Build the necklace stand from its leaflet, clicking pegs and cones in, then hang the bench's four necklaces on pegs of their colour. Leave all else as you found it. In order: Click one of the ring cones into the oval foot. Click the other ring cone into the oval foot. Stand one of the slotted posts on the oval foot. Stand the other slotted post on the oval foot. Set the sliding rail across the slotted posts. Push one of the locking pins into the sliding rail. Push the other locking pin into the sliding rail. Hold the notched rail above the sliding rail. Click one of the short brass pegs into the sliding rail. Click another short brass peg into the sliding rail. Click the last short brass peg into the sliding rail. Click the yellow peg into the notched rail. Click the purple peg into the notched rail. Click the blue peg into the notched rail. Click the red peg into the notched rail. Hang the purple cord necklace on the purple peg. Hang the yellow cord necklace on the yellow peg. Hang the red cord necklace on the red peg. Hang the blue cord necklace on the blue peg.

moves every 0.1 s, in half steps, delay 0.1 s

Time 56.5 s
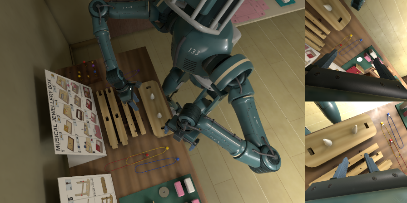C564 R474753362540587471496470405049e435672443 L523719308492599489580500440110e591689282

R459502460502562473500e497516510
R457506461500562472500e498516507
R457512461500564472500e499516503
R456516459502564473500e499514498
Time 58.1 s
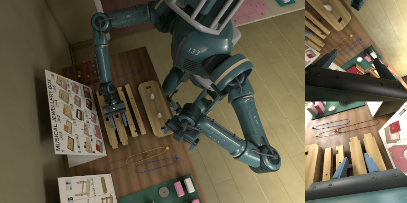C564 R454768336524571434406499466049e437685433 L523719308492599489580500440110e591689282

R509528475
R508524477
R505516485
hold
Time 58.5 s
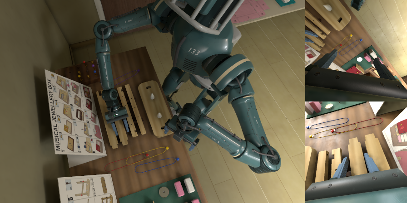C564 R456773331524571434406500466049e438689429 L523719308492599489580500440110e591689282

hold
hold
R500500500500500500460
R500500500500500500460
R500500500502500499460
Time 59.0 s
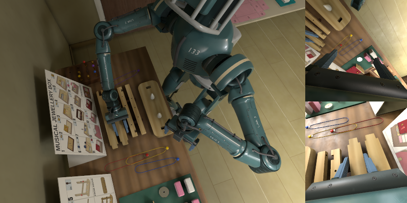C564 R456773331523571434406499466040e439690429 L523719308492599489580500440110e591689282

R500500500502500499490
R500500500500500500490
R500500500500500500490
hold
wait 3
